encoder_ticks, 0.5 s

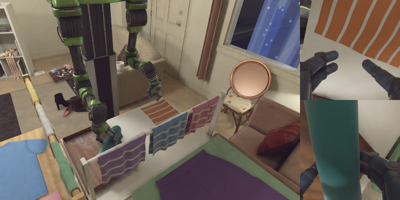R joints 7 1 104 -9 -110 -58, 493 -230 131, 33 37 -87, 58 65 49, 56, tips 0 -54 145, 12 19 147, -12 18 147. L joints -11 -27 135 -19 -72 -152, 348 203 183, 1 0 -100, 96 29 1, 40, tips 0 29 145, 12 -28 147, -12 -28 147. Torso joints 701. Base. Camera 1213 -531 1004, -63 50 -59, 60 80 5
2126,2054,3227,1946,798,1393,56,0,-54,145,12,19,147,-12,18,147,1922,1740,3583,1834,1232,322,40,0,29,145,12,-28,147,-12,-28,147,701,0,0,2048

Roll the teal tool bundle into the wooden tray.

2146,2072,3197,1962,775,1582,41,0,-38,145,12,6,143,-12,7,143,1922,1740,3583,1834,1232,322,40,0,30,146,12,-28,147,-12,-28,147,701,0,0,2048
